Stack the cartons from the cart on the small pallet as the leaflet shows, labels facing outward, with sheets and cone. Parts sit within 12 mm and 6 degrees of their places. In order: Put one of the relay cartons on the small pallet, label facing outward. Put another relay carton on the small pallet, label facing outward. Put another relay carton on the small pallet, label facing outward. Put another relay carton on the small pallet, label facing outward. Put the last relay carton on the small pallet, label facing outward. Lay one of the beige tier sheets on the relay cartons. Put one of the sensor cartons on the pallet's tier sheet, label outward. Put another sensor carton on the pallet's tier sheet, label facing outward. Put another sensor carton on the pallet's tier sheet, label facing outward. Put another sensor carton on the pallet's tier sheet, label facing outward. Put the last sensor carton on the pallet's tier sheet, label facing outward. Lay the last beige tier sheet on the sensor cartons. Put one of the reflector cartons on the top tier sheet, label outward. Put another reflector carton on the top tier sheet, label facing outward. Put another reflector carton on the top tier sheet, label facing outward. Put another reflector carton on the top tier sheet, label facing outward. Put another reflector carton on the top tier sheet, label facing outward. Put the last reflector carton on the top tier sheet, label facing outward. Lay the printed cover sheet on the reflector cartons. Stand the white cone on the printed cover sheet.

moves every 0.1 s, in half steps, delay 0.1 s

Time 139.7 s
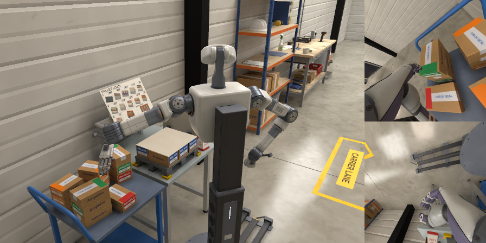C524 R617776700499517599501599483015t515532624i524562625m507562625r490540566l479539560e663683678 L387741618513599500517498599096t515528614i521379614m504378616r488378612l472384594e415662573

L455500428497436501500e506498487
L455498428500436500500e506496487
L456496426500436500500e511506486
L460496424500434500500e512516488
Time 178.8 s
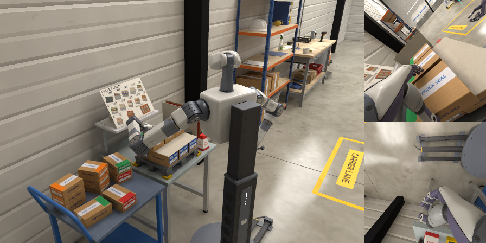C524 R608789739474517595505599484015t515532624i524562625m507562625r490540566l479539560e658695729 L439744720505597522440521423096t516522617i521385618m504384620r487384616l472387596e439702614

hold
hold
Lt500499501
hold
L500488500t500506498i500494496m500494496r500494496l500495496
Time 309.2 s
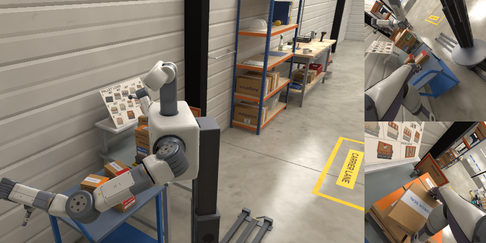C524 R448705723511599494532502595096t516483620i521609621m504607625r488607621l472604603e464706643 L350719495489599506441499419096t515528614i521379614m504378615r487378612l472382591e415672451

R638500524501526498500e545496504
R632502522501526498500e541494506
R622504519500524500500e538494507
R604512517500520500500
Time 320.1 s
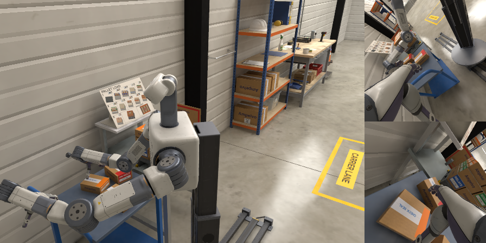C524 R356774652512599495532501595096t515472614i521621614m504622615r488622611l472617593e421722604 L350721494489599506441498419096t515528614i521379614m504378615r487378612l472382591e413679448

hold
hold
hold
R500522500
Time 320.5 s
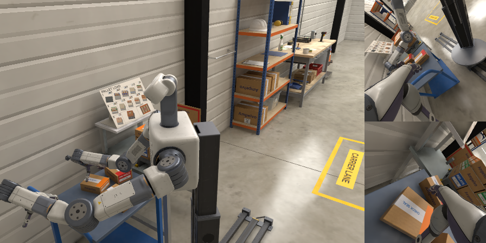C524 R355777651512599495532501595096t515472614i521621614m504622615r488622611l472617593e421722603 L350721495489599506441498419096t515528614i521379614m504378615r487378612l472382591e413679448

R501544503499502502500
R502554501
R501550503
R500546500
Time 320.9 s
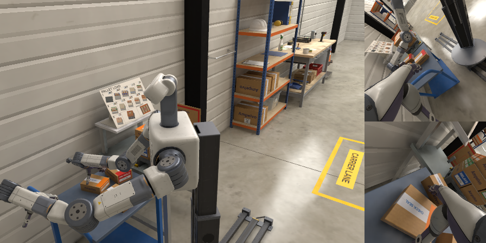C524 R356783652511599494533502594096t515472614i521621614m504622615r488622611l472617593e420721604 L350721495489599506441498419096t515528614i521379614m504378615r487378612l472382591e413679448

R500540500
R500526500
hold
hold
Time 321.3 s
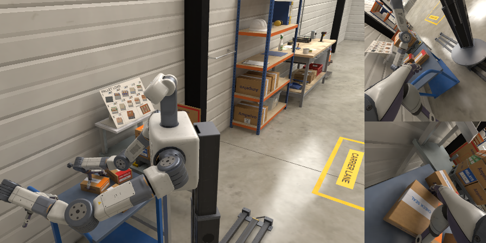C524 R356791652511599494533502594096t515472614i521621614m504622615r488622611l472617593e418719604 L350721495489599506441498419096t515528614i521379614m504378615r487378612l472382591e413679448

Rt500503502i500497503m500495504r500496503l500494505
R501500498t500505503
Ri500496503m500495504r500496503
Ri500494504m500494504r500496503l500491506
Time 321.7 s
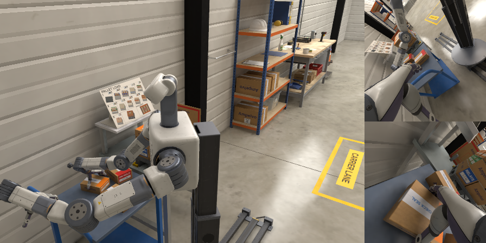C524 R356791652511599494533502594096t515474615i521620616m504619618r488619614l472611598e418720604 L350721495489599506441498419096t515528614i521379614m504378615r487378612l472382591e413679448

Ri500494504m500494503r500496503
Rt500497498i500495503m500494503r500496503
Ri500500499m500495503r500496503l500496502
Ri500501499m500495503r500495503l500496502
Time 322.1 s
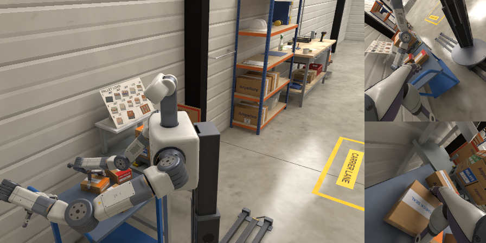C524 R356791652511599494533502594096t515477617i521615619m504612622r488615617l473603603e418720604 L350721495489599506441498419096t515528614i521379614m504378615r487378612l472382591e413679448

Rm500495502r500495503
R498502499500500500500t500503502i500499501m500499500r500495502l499504498
Rt500512505i500494502m500496500
Rt501520508i500489504m500493501r500497501
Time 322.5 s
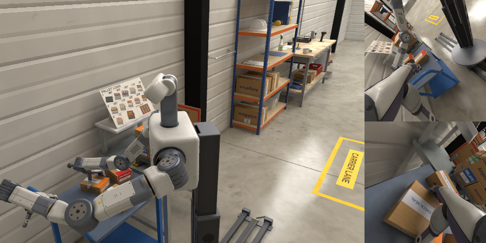C524 R356791652511599494533502594096t515474615i521616618m504609624r488609620l472601604e418719604 L350721495489599506441498419096t515528614i521379614m504378615r487378612l472382591e413679448

Rt501521507i500488504m500492501r500496501
Rt501518505i500489504m500489502r500495502l500499500
Rt501517504i499489504m500488502r500494502l500499501
hold
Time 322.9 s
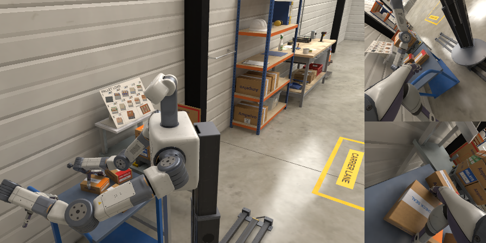C524 R355791651511599494533502595096t515484620i521611620m504609624r488609620l472605602e418720604 L351721494489599506441499419096t515528614i521379614m504378615r487378612l472382591e413679448

Ri499488504m500487502r500492502
Rt499514503
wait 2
R502484501
R501462503
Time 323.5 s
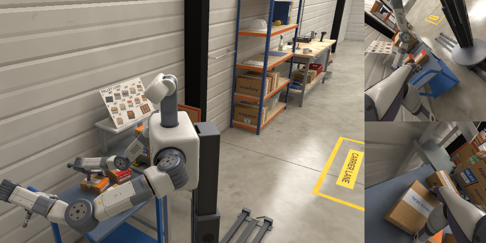C524 R355791651511599494532502595096t516484621i520612620m503609624r487609621l472604602e418720604 L351721494489599506441499419096t515528614i521379614m504378615r487378612l472382591e413679448

R500430512t496513502i500488504m501487502r501493502
R500404523500498500500
R505386538500494500500
R507378549500492500500t494512502r501492502
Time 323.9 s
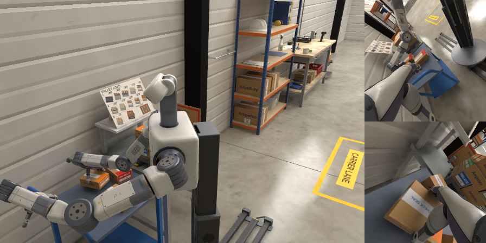C524 R355780654511599494532502595096t517485621i521612620m503609624r487609621l472604602e421722604 L350721495489599506441499419096t515528614i521379614m504378615r487378612l472382591e413679448

R512378561501492498500
R516380569501490498500
R524386576500490500500
R532390581500490500500t494511502i500488504e510480565
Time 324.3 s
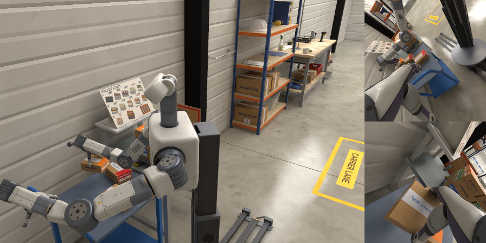C524 R357756665511599495527502596096t516485621i521611620m504609625r487609621l472604602e422720611 L350721495489599506441499419096t515528614i521379614m504378615r487378612l472382591e413679448

R538394587500490500500
R543400587500490500500
R550408587500490500500
R557410587500492500500
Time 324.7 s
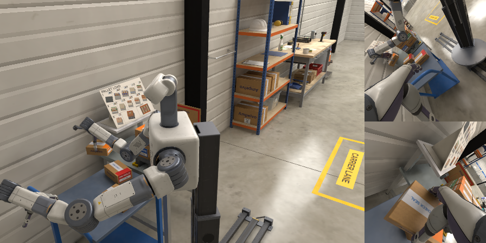C524 R365736681511599496520502598096t515484621i521611620m504609625r488609621l472604602e424716624 L350721495489599506441499419096t515528614i521379614m504378615r487378612l472382591e413679448

R565414585500494500500
R573416584500496500500
R584426582
R592434580
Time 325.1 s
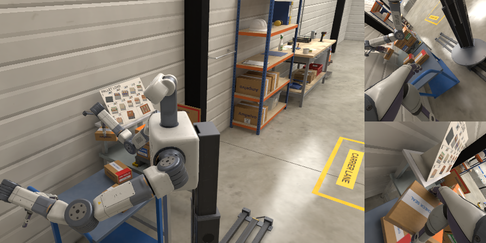C524 R377719698512599496515502599096t514484621i521611620m504609625r488609621l472604602e429710636 L350721495489599506441499419096t515528614i521379614m504378615r487378612l472382591e413679448

R602446574
R611458571503504499500e555490543
R617472565503508499500t496511502m501486502r501491503e558496536
R622482561501510498500e556500527
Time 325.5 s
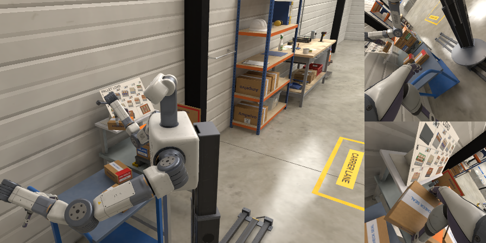C524 R396708713512599496515502599096t514484621i521611620m504609625r488609621l472604602e437707645 L350721495489599506441499419096t515528614i521379614m504378615r487378612l472382591e413679448

R624490558500510500500e553504521
R627496552500512500500r501489503e552506515
R629500549501514498500e549506511
R630502545501514498500e546504509
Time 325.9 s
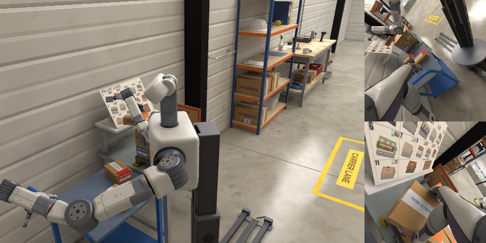C524 R421706725511599495522502597096t514484621i521611620m504609625r488608621l472604602e448708650 L350721495489599506441499419096t515528614i521379614m504378615r487378612l472382591e413679448

R631502543501514498500e545502511
R632500541501516498500e544498513
R632498541501518498500e540492515
R630496540501518498500t497511502e539488517
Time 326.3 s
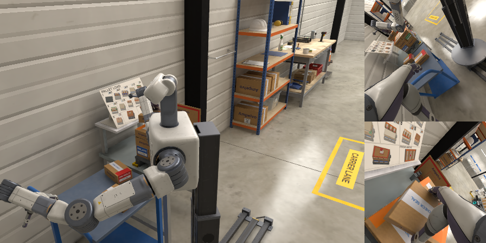C524 R447706734511599494532502595096t515484620i521611620m504608625r488608621l472604602e457708652 L350721495489599506441499419096t515528614i521379614m504378615r487378612l472382591e413679448

R631494538500516500500e538482519
R631494538501516498500e539476521
R632492541501516498500e539470524
R631494543501516498500
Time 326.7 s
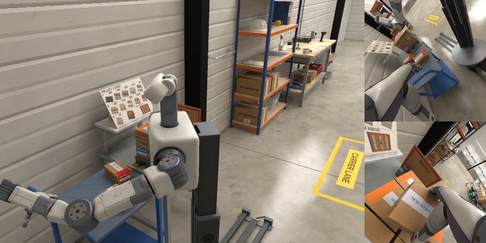C524 R473706741510599493542502591096t516484621i521611620m504608625r488608621l472604602e465705656 L350721495489599506441499419096t515528614i521379614m504378615r487378612l472382591e413679448

R624498543501516498500
R613506541501516498500
R588520536501514498500
R566534531501510498500
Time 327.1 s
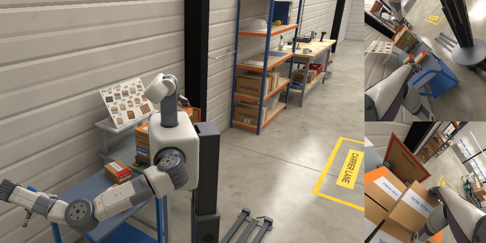C524 R497706750509599492552502585096t516484621i521611620m504608625r488608622l472604602e472697661 L350721495489599506441498419096t515528614i521379614m504378615r487378612l472382591e413679448

R540544522501508498500
R521544515501506498500
R509530508501504498500
hold
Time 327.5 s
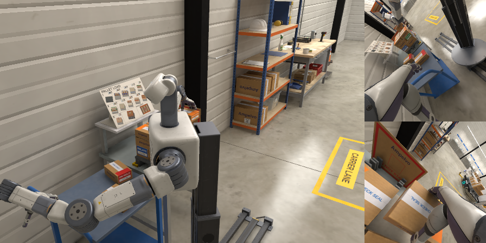C524 R507714755509599491557502582096t516484621i521611620m504608625r488608622l472604602e475694663 L350721495489599506441498419096t515528614i521379614m504378615r487378612l472382591e413679448

hold
R499498497
hold
R498508499
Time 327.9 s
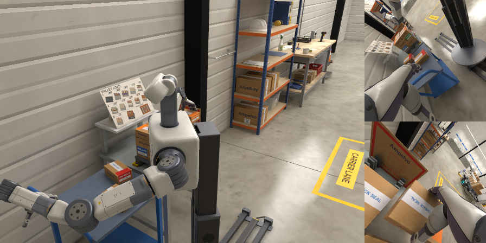C524 R508715755509599492557502582096t516484621i521611620m504608625r488608622l472604602e475695662 L350721495489599506441498419096t515528614i521379614m504378615r487378612l472382591e413679448

R496526500
R495546497
R493556496500498500500
R492556498
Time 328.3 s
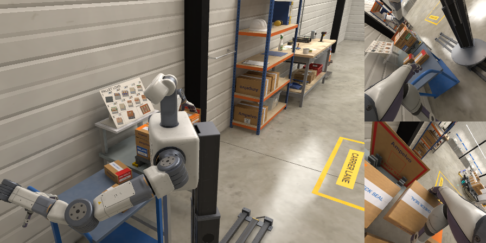C524 R507720755509599492557502582096t516484621i521611620m504608625r488608622l472604602e475697661 L350721495489599506441498419096t515528614i521379614m504378615r487378612l472382591e413679448

R492550498500498500500
R495540497
R497530498t495512502m501486502r501489503
R500522500t500506501i500494502m501493501r500494502
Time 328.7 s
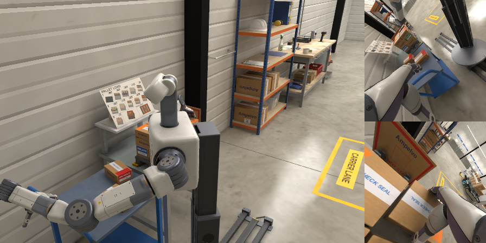C524 R506731755509599492556502583096t516484621i521611620m504608625r488608622l472604602e475701659 L350721495489599506441498419096t515528614i521379614m504378615r487378612l472382591e413679448

Rt501500500i500500501m499500500r500499500
Rt500498499i500502499m500502499r500502499l500502498
Rt499496498i500503497m500504497r500504497l500504497
Rm500503498r500503498
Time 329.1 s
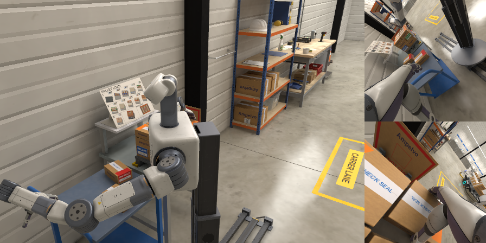C524 R506733755509599492556501583096t517481620i521614620m504610625r488609621l472604602e475702658 L350721494489599506441499419096t515528614i521379614m504378615r487378612l472382591e413679448

hold
Ri500500501
Ri500496503
R502498501496500502500i500496503
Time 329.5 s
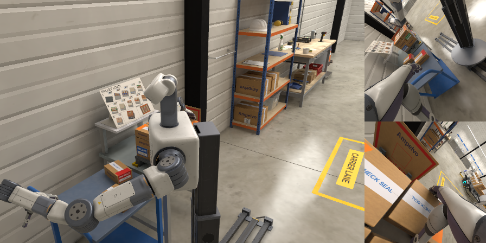C524 R506734755509599492557502582096t516479618i521615617m504613623r488612619l472608600e475702658 L350721495489599506441499419096t515528614i521379614m504378615r487378612l472382591e413679448

R501492503491500506500
R502488504485502509500i500497502
R502486504480502514500i500497501
R500486500480502514500t500501500i500497501
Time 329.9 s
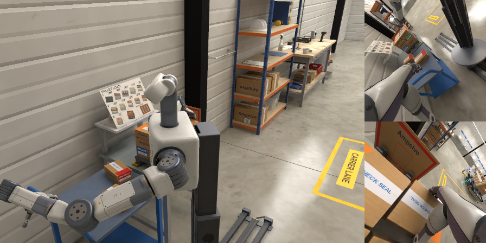C524 R506732755506599487557508582096t516478618i521612620m504613623r488612619l472608600e476697661 L350721495489599506441499419096t515528614i521379614m504378615r487378612l472382591e413679448

R494488494487500510500
R491492485492500505500
R488496478
R488500481
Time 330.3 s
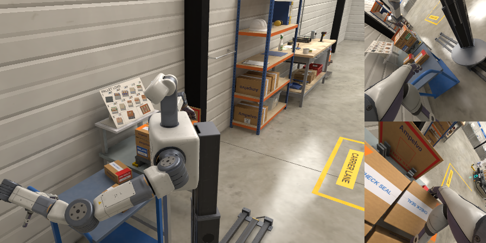C524 R505730753498597477556520580096t516479618i521610620m504613623r488612619l472608600e477690664 L351721495489599506441498419096t515528614i521379614m504378615r487378612l472382591e413679448

R491500488i500499500
R498500496
hold
Ri500499501
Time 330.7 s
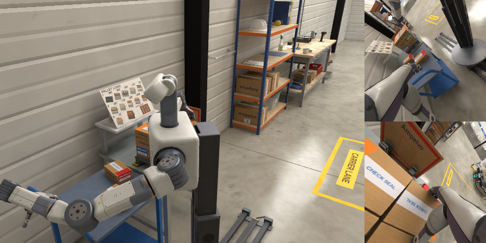C524 R503730751499597476556520580096t516479618i521611620m504613623r488612619l472608600e476694663 L350721495489599506441498419096t515528614i521379614m504378615r487378612l472382591e413679448

R500496500t500498499i500505497m500508494r500508494l500508494
R502482504t499493497i500509495m500510493r500507495l500510492
R505464508t500493497i500510494m500508494r500508495
R503452507504500498500t497495497i500506496r500505497l500504496
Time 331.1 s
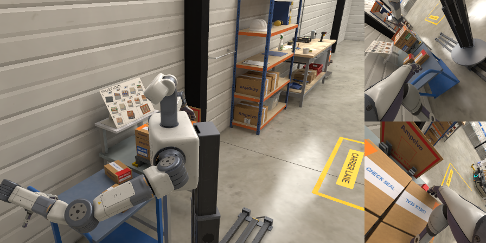C524 R504728751499597476556521580096t515475616i521617617m504621617r488619614l472616593e476693663 L350721495489599506441499419096t515528614i521379614m504378615r487378612l472382591e413679448

R502452504508500495500t498498498
R500462500513498490500t500500499
R499474497517498487500r500500499
R498484496519498488500
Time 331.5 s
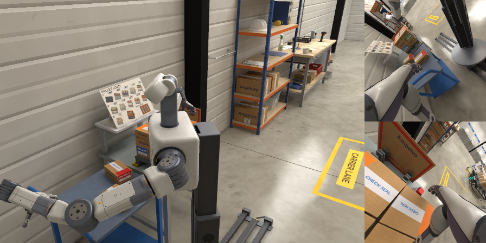C524 R504719752503598483556513582096t514472614i521621614m504622616r488623612l471618591e475692664 L350721495489599506441498419096t515528614i521379614m504378615r487378612l472382591e413679448

R498488496515500491500
R498494499509500494500
R500496500
R500500500
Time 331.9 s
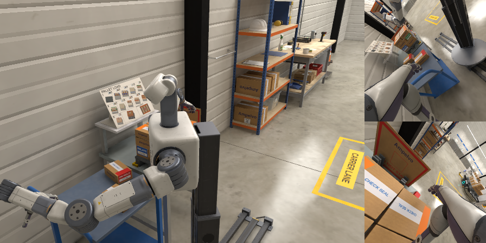C524 R504717752509599492557502582096t515472614i521621614m504622616r488622612l471618591e474699660 L350721495489599506441498419096t515528614i521379614m504378615r487378612l472382591e413679448

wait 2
R500496500 L500496500
R500488500e500488500 L500488500e500488500
R500474500e500474500 L500474500e500474500
R500460500e500460500 L500460500e500460500
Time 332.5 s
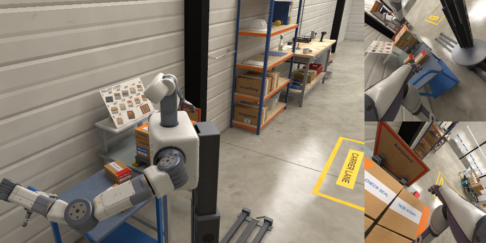C524 R504716752509599491557502582096t515472614i521621614m504622616r488622612l471618591e474698660 L350719495489599506441499419096t515528614i521379614m504378615r487378612l472382591e413678448

R500450500e500454500 L500450500e500454500
R500444500e499450502 L500444500e498450499
R500450500e499452502 L500448500e500452500
R500452500e500454500 L500452500e500454500
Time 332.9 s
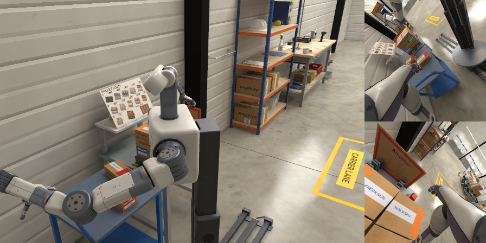C524 R504705752509599492557502582096t515472614i521621614m504622616r488622612l471618591e474690660 L350709495489599506441498419096t515528614i521379614m504378615r487378612l472382591e413670448

R500458500e501456498 L500458500e500456500
R500456500e501456498 L500458500e500456500
R500456500e500456500 L500456500e500456500
R500456500e500458500 L500456500e500458500
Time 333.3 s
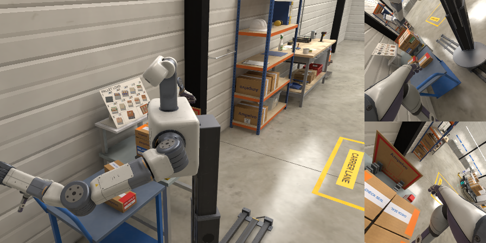C524 R504697752509599491557502582096t515472614i521621614m504622616r488622612l471618591e474681660 L350700495489599506441498419096t515528614i521379614m504378615r487378612l472382591e413661448

R500456500e500458500 L500456500e500458500
R500458500e500458500 L500458500e500458500
R500460500e500458500 L500460500e500458500
R500460500e498458499 L500460500e500458500
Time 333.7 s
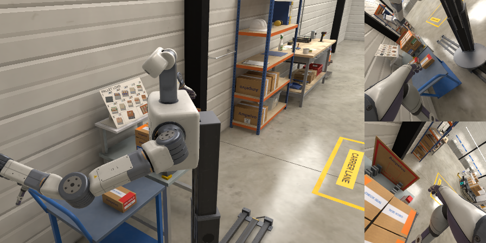C524 R504688752509599491557502582096t515472614i521621614m504622616r488622612l471618591e474672660 L350692495489599506441498419096t515528614i521379614m504378615r487378612l472382591e413652448

R500458500e500458500 L500458500e500456500
R500464500e501460498 L500464500e500460500
R500474500e500468496 L500474500e502468501
Re500482496 Le502482501
